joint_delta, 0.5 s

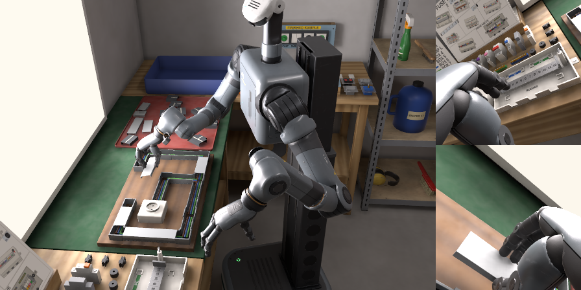R joints 17 28 -48 120 -4 -98 72, 493 -92 885, 0 1 -100, 95 -31 0, 29, tips 16 22 123, 25 66 125, 6 69 126, -14 43 56. L joints -25 29 55 140 65 -99 -9, 298 504 1024, 0 0 -100, -100 0 0, 96, tips 17 13 122, 29 -106 123, 6 -107 125, -18 -107 121. Torso joints 674. Base. Camera 438 1307 1839, -13 -83 -54, -98 17 -4

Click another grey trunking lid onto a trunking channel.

R567367395403448445570486t506532490i498482494m500480490r500500500 L500500500501501500500500
